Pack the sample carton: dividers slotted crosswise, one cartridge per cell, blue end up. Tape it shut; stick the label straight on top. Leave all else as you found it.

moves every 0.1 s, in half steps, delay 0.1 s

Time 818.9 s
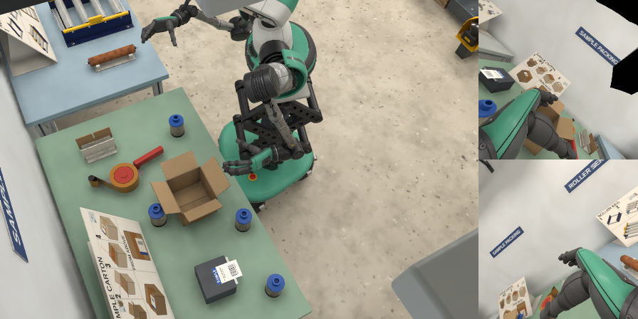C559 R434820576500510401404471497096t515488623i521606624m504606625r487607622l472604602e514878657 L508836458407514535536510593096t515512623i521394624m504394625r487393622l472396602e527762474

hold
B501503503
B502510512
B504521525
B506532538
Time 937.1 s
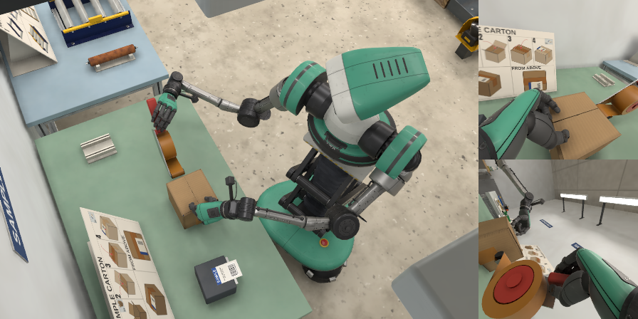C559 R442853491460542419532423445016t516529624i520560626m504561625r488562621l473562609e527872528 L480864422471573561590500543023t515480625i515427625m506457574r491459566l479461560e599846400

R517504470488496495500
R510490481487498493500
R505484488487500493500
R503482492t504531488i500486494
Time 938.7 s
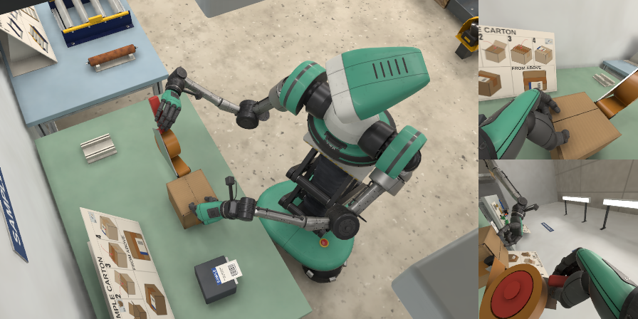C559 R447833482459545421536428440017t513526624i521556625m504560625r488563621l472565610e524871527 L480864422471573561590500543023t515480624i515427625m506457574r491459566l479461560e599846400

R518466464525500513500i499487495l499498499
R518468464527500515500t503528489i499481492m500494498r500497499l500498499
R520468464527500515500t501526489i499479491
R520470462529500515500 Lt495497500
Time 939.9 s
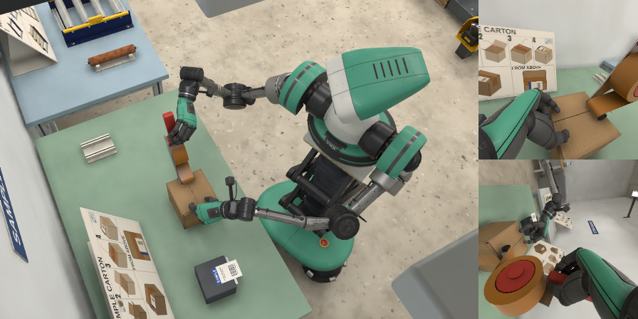C559 R459818459440568457549488414016t519530624i522561626m504561625r488560620l473561608e508852536 L480864422471573561590500543023t516479624i515426626m506457574r491459566l479461560e599846400

Li500501500
Rt496528489r499500501
hold
hold
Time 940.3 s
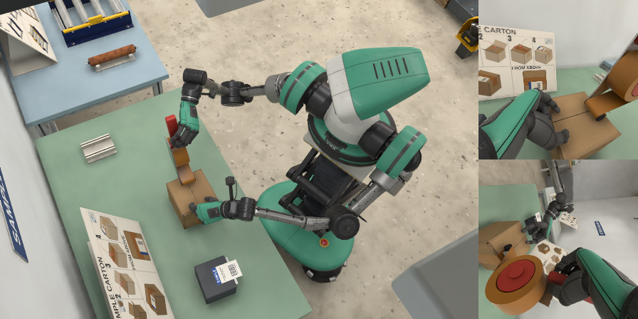C559 R460818458439568458549491413016t519530624i522561626m504560625r488560620l473561608e507850536 L480864422471573561590500543023t516479624i515426626m506457574r491459566l479461560e599846400

Rm501497499r500498500e499490514
Re498474540
Re500460558
Rt495529488i498482493r500498499e500454560
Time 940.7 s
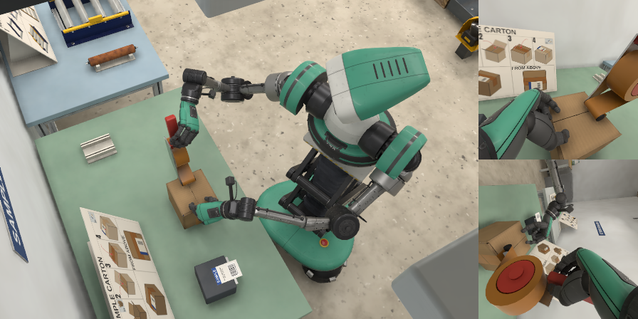C559 R460818457440568458549491413016t519529624i522561625m504560625r487559621l473561608e507849539 L480864422471573561590500543023t516480624i515426626m506457574r491459566l479461560e599846400

Re502450557
Re501458544
Lt495499500
hold
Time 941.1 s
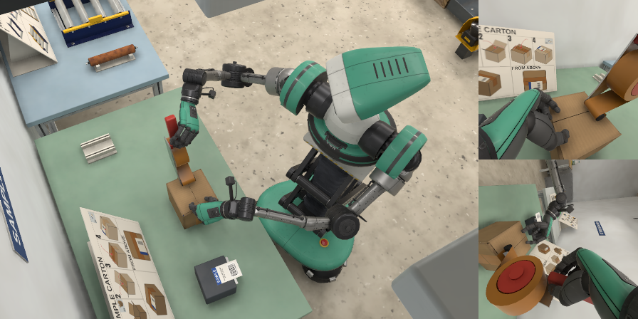C559 R460818458439568459549491413016t518530624i520561625m505560625r487559621l473561608e507839551 L480864422471573561590500543023t516479624i515426626m506457574r491459566l479461560e599846400

hold
R508496481511500507500t495528488 Li500501499
R520494464523500512500
R525494454529500515500
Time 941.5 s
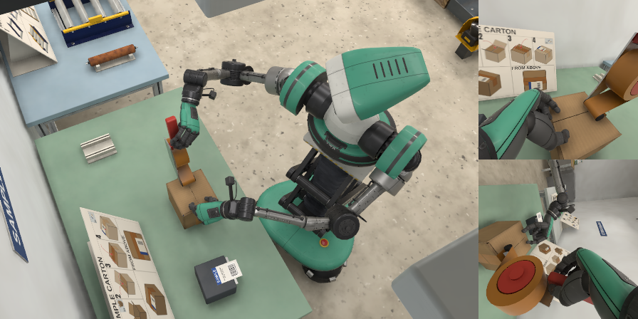C559 R462817454437568463550499413016t517530624i520561625m505560625r487559621l473561608e505833551 L480864422471573561590500543022t516480624i515428625m506457574r491459566l479461560e599846400

R523500456525500513500 Li500499500
R518506458523500510500 Li500499501
R521510456521500510500
R521510454517498508500 Lt494500500
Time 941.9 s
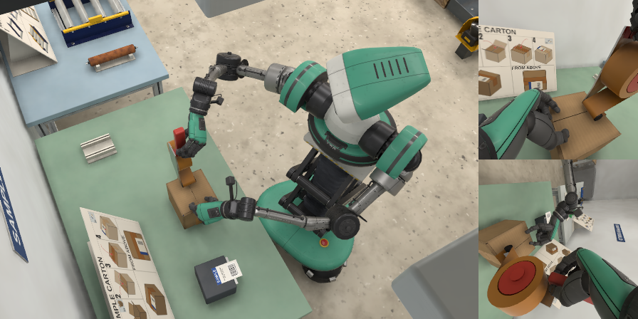C559 R466816446431567474548516414016t515529624i520560625m505560625r487559621l473561608e499825544 L481864422471573561590500543022t516479624i515426625m506457574r491459566l479461560e599846400

R521510452512498503500
R521510454
R518510458
R511510471502500500500i500485495r501495499
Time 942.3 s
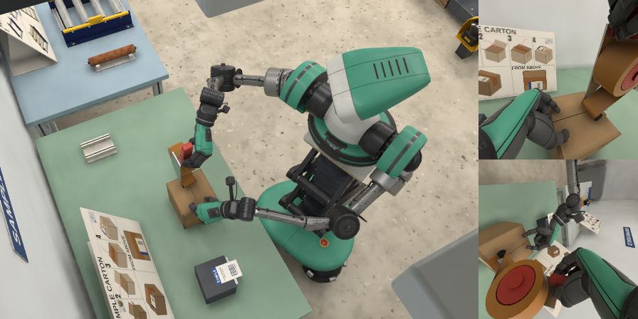C559 R471816439430567476549521415016t512529624i520559625m505561625r487561621l472562609e497827535 L481864422471573561590500543022t516479624i515426626m506457574r491459566l479461560e599846400

Lt494500500
Lt494501500
Rt504529489r501493498
hold
R498506498 L498506500500494500500
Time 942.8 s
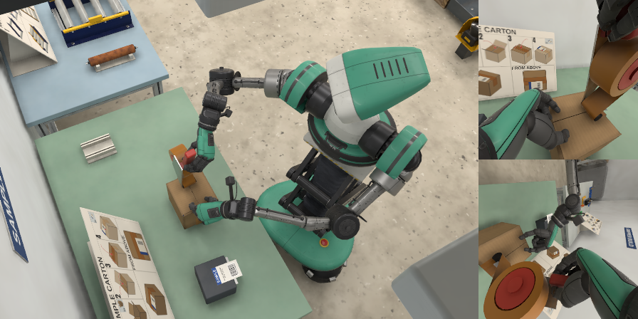C559 R472816436429567477548522415016t511528624i521559625m505561626r487562622l472564609e496828531 L481864422471573561590500543023t516479624i515426626m506457574r491459566l479461560e599846400

R498506496500502500500 L500492500500484504500
R498508496t505529489r501493497l500498500 L504486504501474506500t494501500
R501508494498504500500 L507486511503466508500
R505508494 L508492519505464509500t503500500
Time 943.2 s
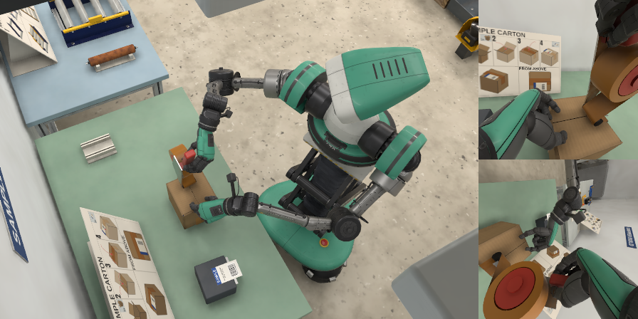C559 R472816436429566478547522414016t511528624i521559625m505561626r488562622l472564609e496828531 L481862423459571557582502557024t510480624i515426626m506457574r491459566l479461560e602850400

R505508494500502500500t506529489r500494498l499497500 L508496521505462509500t505500500
R501508494500502500500 L510500523505462509500
R501508494498504500500 L510502523505462509500
R503508494498504500500t507530489i500487495l500495499 L509502525505462509500e503528532
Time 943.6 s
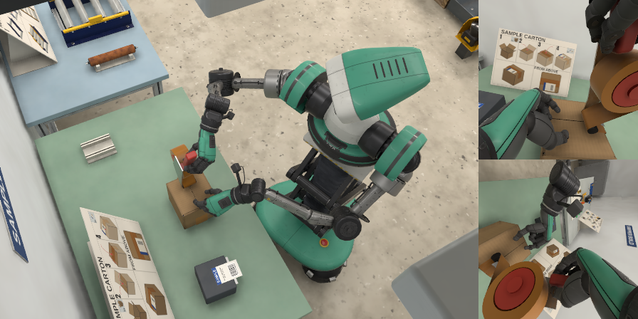C559 R472817435428566479545522414016t511528624i521558625m505561626r487562622l472564610e496828530 L482861427443567548567504574023t514480624i515426626m506457574r491459566l479461560e605856403

R503508494 L509502525505460509500e497516526
R503508492498502500500 L507500525505460509500e492506521
R503510492498502500500 L507502527505462509500e486502521
R503510490498502500500t508530489r501493497 L507502527505462507500e480496520
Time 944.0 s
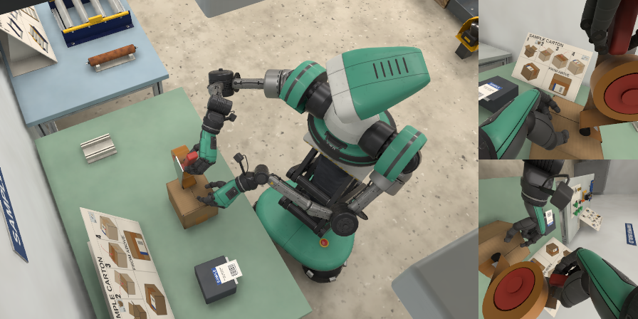C559 R473816434426564480543522412016t512528624i522558625m505561626r487562622l471563609e496828530 L484861432428562532545505589024t515480624i515426626m506457574r491459566l479461560e605860409

R503510490498502500500 L509502527505462507500e476492522
R505510486 L507502527505462509500e471488525
R510508479498502498500 L507504527505462509500e469484527
R515508469498502498500t509530489m499497499r501494498l502495499 L506508523503462506500e467482529
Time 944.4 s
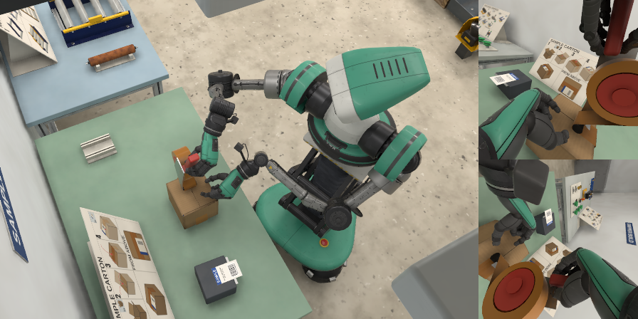C559 R474817432425564481541522412017t512528624i522558625m505561625r488562621l471563609e495828527 L486861437418556512516503599024t515480624i515426626m506457574r491459566l479461560e599858415

R520508462t510531489 L504512519503464506500e467480531
R520510458 L503522512505466507500e469480531
R523508456l501496499 L501528508505466507500e471480531
R523510454t510531488 L500528504504474504500e477484528
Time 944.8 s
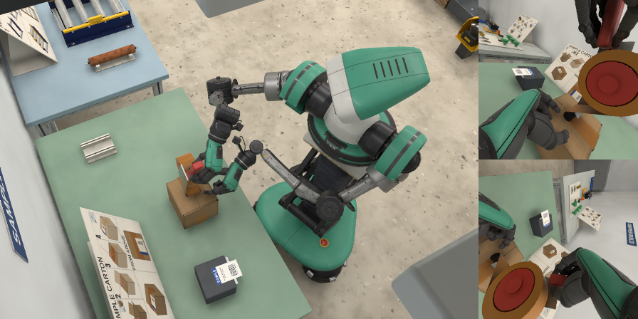C559 R478817425425563482541522411017t512528624i522558625m504561626r488562621l472563610e495829521 L486863439414551495494501600024t515480624i515426626m506457574r491459566l479461560e594855419

R523510454i498488495 L498516502502486502500e488492515
R521508454l500496499
R521510454500500498500t511531489
R521510454504500500500i500489496 Lt497500500
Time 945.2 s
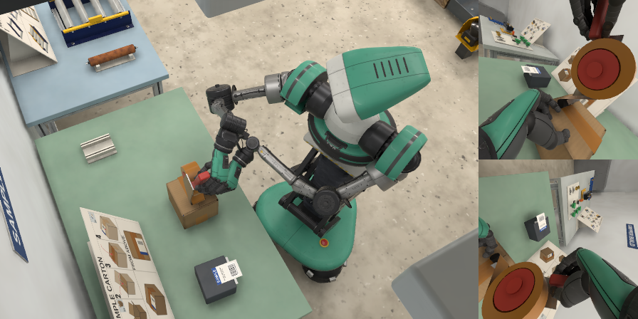C559 R483817417425564482541523412017t512528624i520558625m504561626r488562621l472563609e495829512 L486865439414549487485500599023t517480624i517426626m506457574r491459566l479461560e591853423

R523510452510500505500 Li498501499
R523512452513500507500t512531488 Lt496500500
R521512452515500508500 Li497501499
R521516456517500510500i499487495 Lt495500500
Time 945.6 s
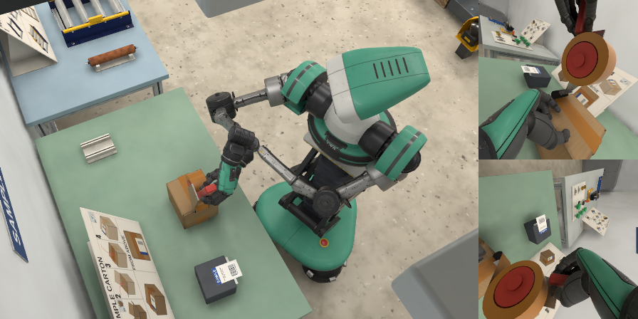C559 R488819407422562489539534414015t524533623i521565627m504560625r488558620l473560609e497826497 L486864439414549487485500599023t517480624i516426625m506457574r491459566l479461560e591853423

R522512460521500512500t497527489i499473490m501494498r499500500
R522518462525500515500t490522491m501492496 Li497501500
R520522462527500515500t489521491 Lt495500499
R520524462527498515500t488523491m500494497
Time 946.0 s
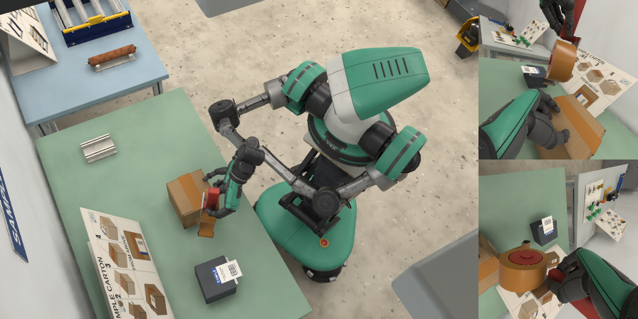C559 R491822400417556497536548420011t528535623i518565627m504557624r488557620l473559609e499823489 L486864439414549487485500599023t516480625i515426625m506457574r491459566l479461560e591852423

R522524462527498513500 Lt495500499
R520526464527500515500t487525490
R520532466529500515500 Lt495499500
R517534468529500515500t487526489m501495498
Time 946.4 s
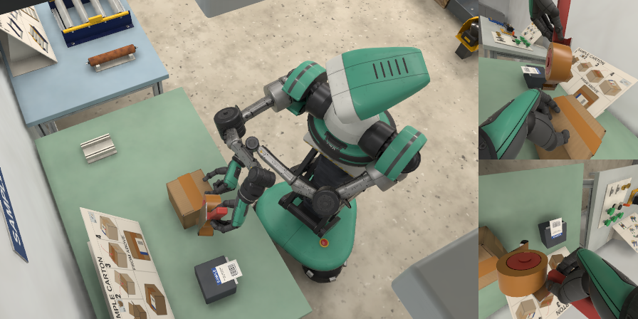C559 R495827393412547507530566431013t525533624i518564627m504557624r487558620l473559609e504820478 L486864439414549487485501599024t516480624i515427625m506457574r491459566l479461560e591852423

R517536470529500515500e533482455 Lt494499500
R517536472529500515500t487526489e532472459
R517536472529500515500e539476456 Li498501501
R515536471529500515500t486526488e545486456
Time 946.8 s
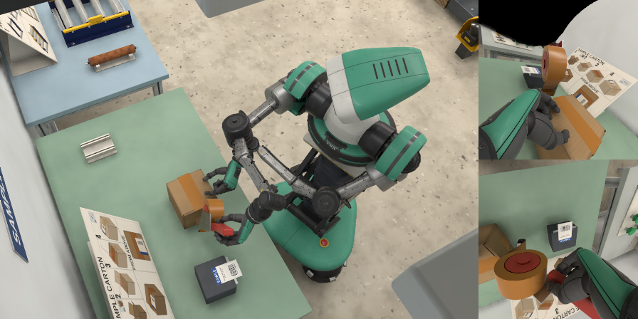C559 R499835387407534516521582447014t523532624i518564627m504558624r487558620l473559609e513815466 L486864439414549487485500599023t515480624i515427625m506457574r491459566l479461560e591852423

R515538471529498515500
R515538471529498515500t486526488
R515538471529500515500e565492453 Li498501499
R515536471529500515500e573492451
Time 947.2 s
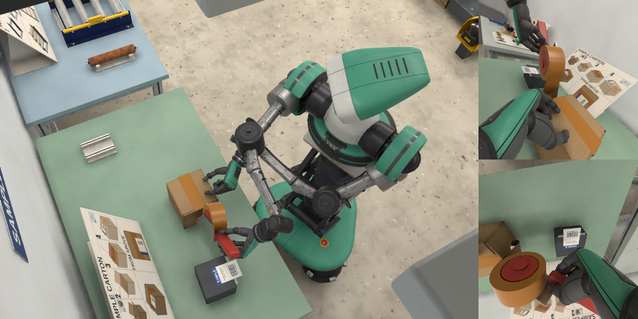C559 R501842382405522521513592462015t518531624i518563627m504559625r487558620l473559609e521815459 L486864439414549486485500599023t515480624i515427626m506457574r491459566l479461560e591852423

R515534471529500515500e585502453 Lt494499500i498500499
R512530479523498510500e574510462
R507514489514498505500
R500502498
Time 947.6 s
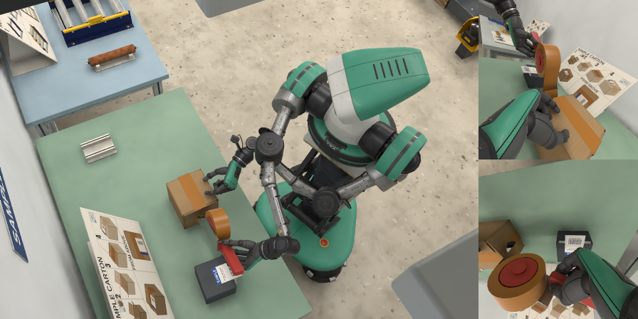C559 R504848377403509524504598479015t516531624i518562627m504560625r487558620l473559609e537815449 L486864439414549487485500599023t515480625i515427625m506457574r491459566l479461560e591853423

hold
Lt494500499
R498498502502498500500
R497494508509492491500
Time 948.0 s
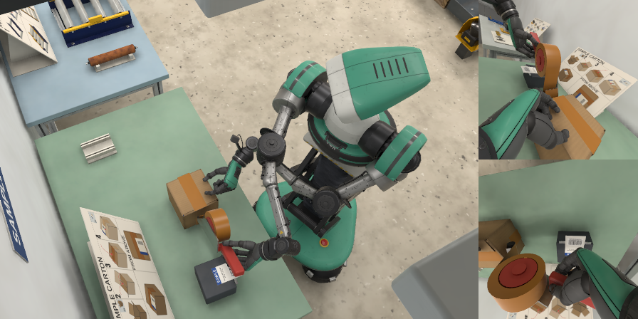C559 R504848377403509524504598479015t516531624i518562627m504560625r487558620l473559609e538815449 L486864439414549487485500599023t515479625i515426625m506457574r491459566l479461560e591852423

R492490517518484482500
R488488521518482480500
R488490521516486486500e461486522
R490490519509492491500t491528488m501491496e468482517
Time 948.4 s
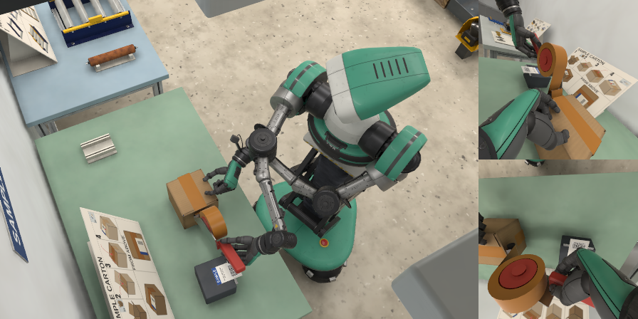C559 R503846380403519514518598490016t515530624i518562626m504560625r487558620l473559609e530813453 L486864439414549487485500599023t515479624i515427625m506457574r491459566l479461560e591852423

R490490519e474484513
R488496517 Li499501500
R488506515
R491518511
